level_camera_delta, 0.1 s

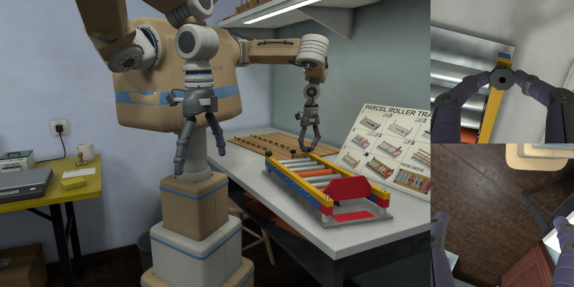R -33 183 602, 0 100 0, 59 0 81, 126, tips 0 -74 146, 0 74 147. L 382 330 1184, -1 100 0, 88 1 47, 24, tips 0 21 145, 0 -20 147. Base. Camera 428, -1 24 97, 100 3 0

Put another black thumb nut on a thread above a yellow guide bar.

R500500500500500500500i500500500 L501501500500557499485t500490497i500517494 B500500500
